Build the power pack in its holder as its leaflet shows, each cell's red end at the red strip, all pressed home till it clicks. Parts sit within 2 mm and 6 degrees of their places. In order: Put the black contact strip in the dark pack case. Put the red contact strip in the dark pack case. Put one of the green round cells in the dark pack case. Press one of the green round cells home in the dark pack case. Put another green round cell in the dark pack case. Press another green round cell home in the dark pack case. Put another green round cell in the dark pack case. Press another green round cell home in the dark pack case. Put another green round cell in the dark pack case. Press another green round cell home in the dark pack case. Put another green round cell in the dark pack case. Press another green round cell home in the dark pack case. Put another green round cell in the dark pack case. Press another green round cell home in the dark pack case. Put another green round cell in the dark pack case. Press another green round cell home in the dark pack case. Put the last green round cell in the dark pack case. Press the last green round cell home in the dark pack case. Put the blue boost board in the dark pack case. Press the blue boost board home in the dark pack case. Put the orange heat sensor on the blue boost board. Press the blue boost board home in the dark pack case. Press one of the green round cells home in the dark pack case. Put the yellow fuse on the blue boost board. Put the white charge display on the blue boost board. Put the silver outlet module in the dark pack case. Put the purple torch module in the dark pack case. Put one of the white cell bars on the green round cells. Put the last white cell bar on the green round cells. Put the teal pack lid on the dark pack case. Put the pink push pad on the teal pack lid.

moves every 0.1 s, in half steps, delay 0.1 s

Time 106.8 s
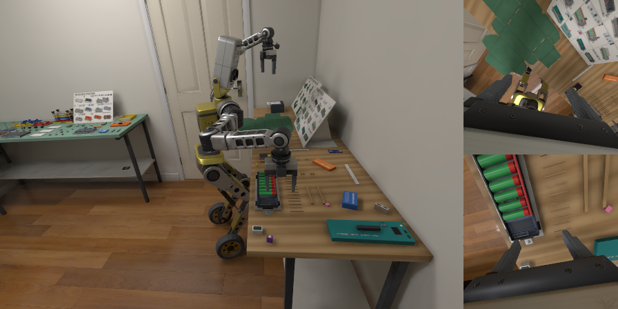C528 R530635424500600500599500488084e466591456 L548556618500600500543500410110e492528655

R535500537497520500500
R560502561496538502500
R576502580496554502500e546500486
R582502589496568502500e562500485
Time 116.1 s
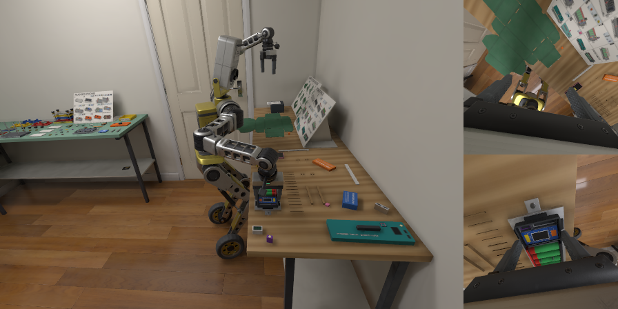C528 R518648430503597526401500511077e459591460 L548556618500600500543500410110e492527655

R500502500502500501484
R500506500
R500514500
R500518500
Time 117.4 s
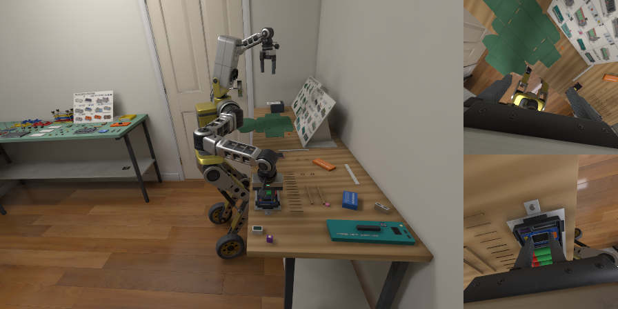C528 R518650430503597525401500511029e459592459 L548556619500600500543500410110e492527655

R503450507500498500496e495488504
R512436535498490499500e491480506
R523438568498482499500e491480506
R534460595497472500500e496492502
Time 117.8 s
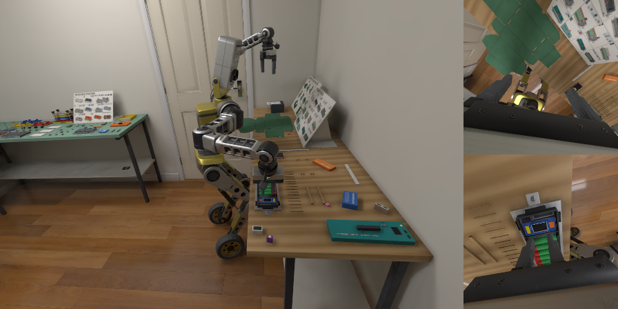C528 R519641433502597525400500508025e458590460 L548556618500600500543500410110e492528655

R538486610497464500500e504502498
R540500616497456500500
R542502618497452500500
R542502618498448499500
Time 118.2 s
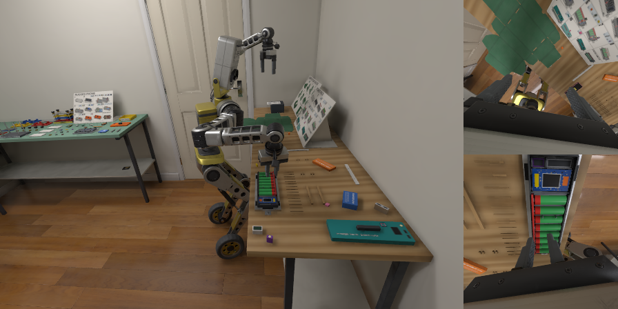C528 R527636456496598522402500482025e459588460 L548556618500600500543500410110e492528655

R542502618497444498500e563506476
R543502616497440498500e578514472
R543500616498438496500
R543500616498436496500
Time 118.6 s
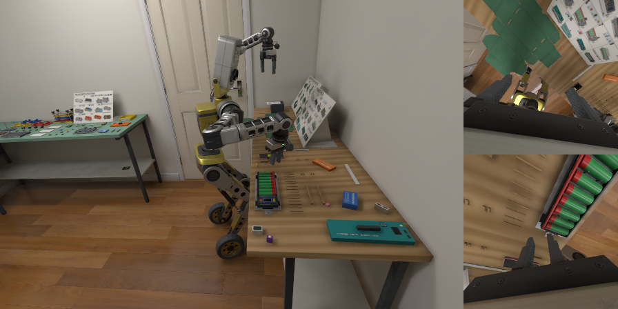C528 R536636481489598515417499444025e472589455 L548556618500600500543500410110e492528655

R545502617496434495500
R545502617499434494500
R543502616499434494500
R545500617499434494500
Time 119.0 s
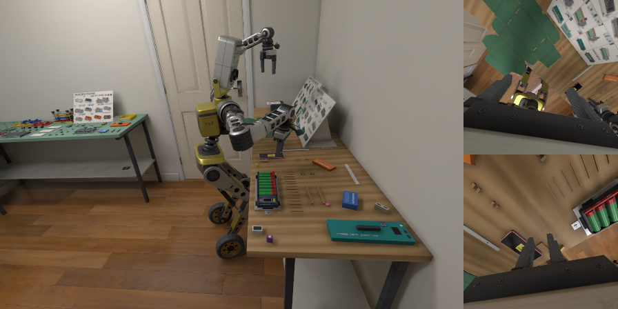C528 R545636506487599506453499412025e501591453 L548556618500600500543500410110e492528655

R545500617500434493500
R546500615502434494500e641512577
R546502615502434494500
R546500618503436492500
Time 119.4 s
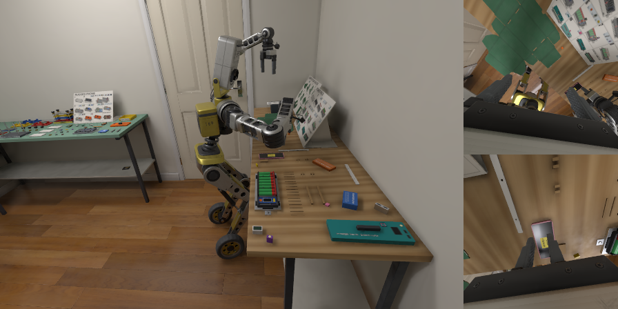C528 R554636531490599499501500400025e534596466 L548556618500600500543500410110e492528655

R545502620505438493500
R546500618503440495500e579488607
R546500618503444495500e566478608
R546500618505448493500e552484607
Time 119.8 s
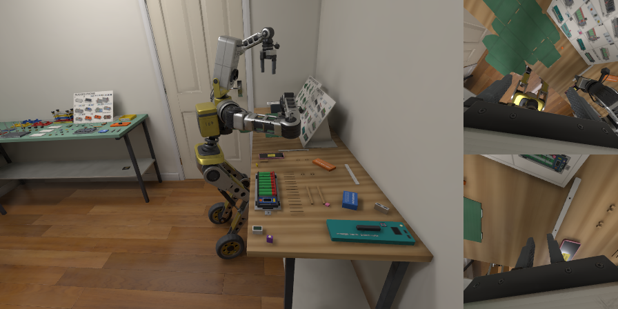C528 R564636557494600497546500411025e555596489 L548556618500600500543500410110e492527655

R546502618503450495500
R546500618505454496500
R546504615505460496500
R540514599505468496500
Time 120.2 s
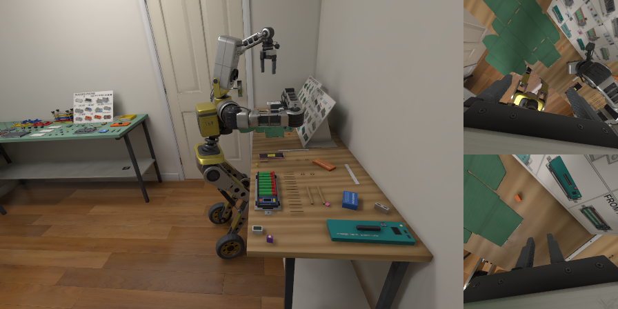C528 R573636583498600498576500435025e564594513 L548556618500600500543500410110e492527655

R532526579504478498500
R519530545503488500500
R510528517
R506520502
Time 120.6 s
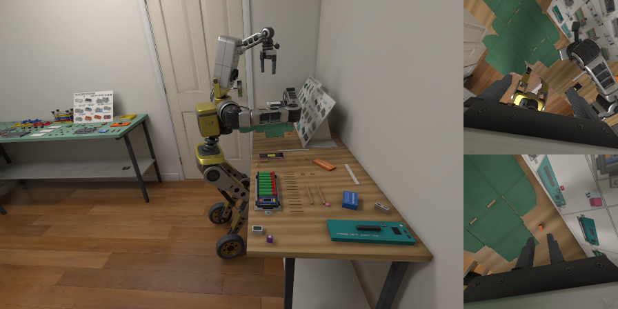C528 R579640600499600499586500450025e566595530 L548556618500600500543500410110e492527655

R504512498501502498500
hold
R501502498
hold
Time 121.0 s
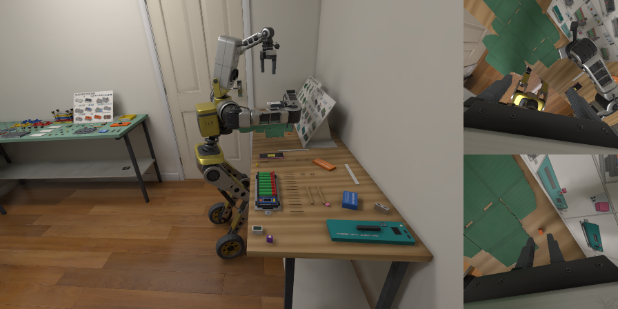C528 R580643600500600500586500449025e566596530 L548556618500600500543500410110e492527655

hold
hold
R500522500500496500500
R502544501500492500500
R502546501500492500500
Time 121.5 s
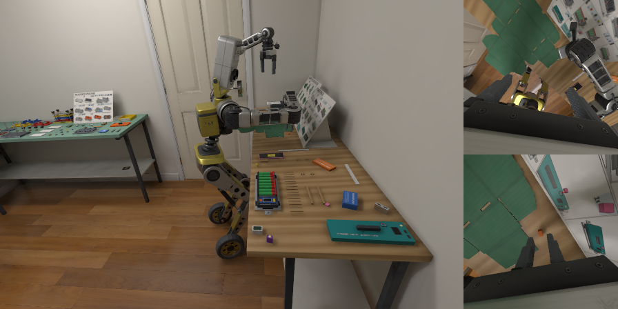C528 R580647600500600500587500451025e566597530 L548556618500600500543500410110e492527655

R499534502
R500520500
R500512500
hold
